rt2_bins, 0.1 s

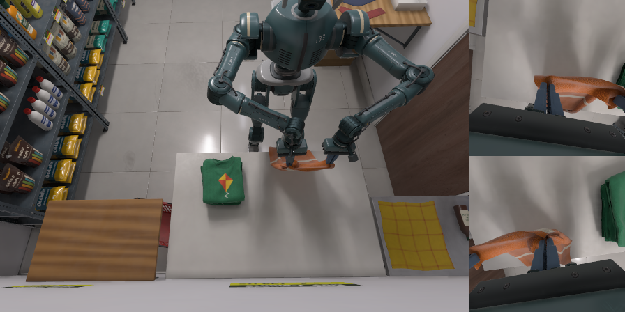R 530 -51 208, 23 6 -97, 1 -100 -6, 3. L 528 117 209, 23 -6 -97, -2 -100 6, 4. Base. Camera 920 -268 1182, -40 -1 -92, 1 100 -2

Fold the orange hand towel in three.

0 136 127 122 127 123 128 247 137 128 121 128 123 128 246 128 128 128
